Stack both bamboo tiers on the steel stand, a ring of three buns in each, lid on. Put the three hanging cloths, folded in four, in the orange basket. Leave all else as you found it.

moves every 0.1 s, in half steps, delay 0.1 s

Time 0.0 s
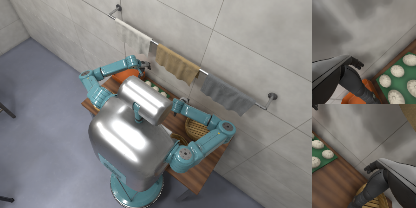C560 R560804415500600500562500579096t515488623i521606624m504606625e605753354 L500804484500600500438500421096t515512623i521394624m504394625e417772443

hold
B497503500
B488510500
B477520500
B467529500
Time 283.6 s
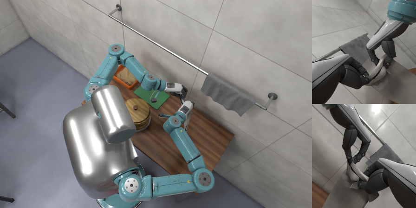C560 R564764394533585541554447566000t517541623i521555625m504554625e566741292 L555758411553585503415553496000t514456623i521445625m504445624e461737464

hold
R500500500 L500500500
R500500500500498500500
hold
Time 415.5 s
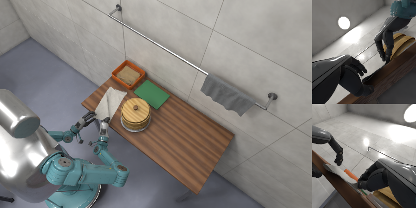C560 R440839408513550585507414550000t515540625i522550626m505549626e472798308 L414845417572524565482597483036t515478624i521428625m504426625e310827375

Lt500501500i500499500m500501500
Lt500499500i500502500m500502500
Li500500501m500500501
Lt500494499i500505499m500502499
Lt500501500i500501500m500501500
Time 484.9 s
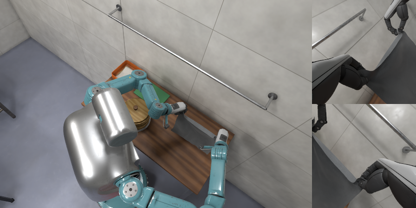C560 R605776356515595527547469583000t516544622i520556625m504552624e564730255 L557776393533593518418538456000t516455621i521445624m504447623e492761438

R504510504 L502510506
R506510504 L502510506
R506508502 L502510506
hold
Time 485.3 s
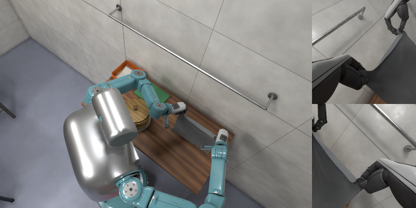C560 R606778357515595527547469583000t516544622i520556625m504552624e565731256 L558779394533593518418538456000t516455621i521445624m504447623e490762439

R500502500
hold
hold
hold
hold
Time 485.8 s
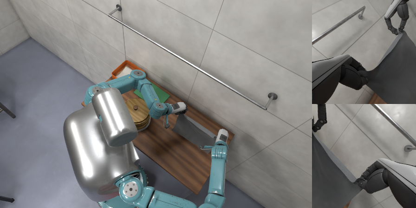C560 R606779357515595527547469583000t516544622i520556625m504552624e565731256 L558779394533593518418538456000t516455621i521445624m504447623e490762439

hold
hold
hold
hold
hold
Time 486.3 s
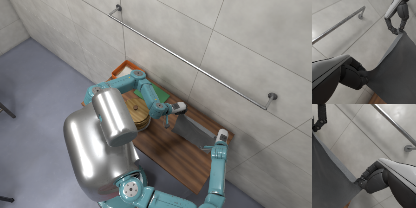C560 R606779357515595527547469583000t516544622i520556625m504552624e565731256 L558779394533593518418538456000t516455621i521445624m504447623e490762439

hold
hold
hold
hold
R502510502 L502510502
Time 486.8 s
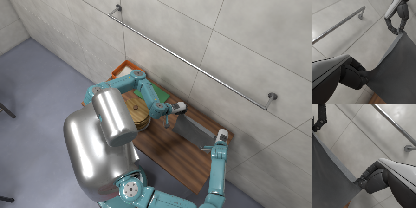C560 R606779357515595527547469583000t516544622i520556625m504552624e565731256 L558779394533593518418538456000t516455621i521445624m504447623e490762439

R502522506 L504522504
R509530513502500502500 L511530511
R517530521504500504500 L517530521
R522532527504500506500e510510533 L520532527e485502513
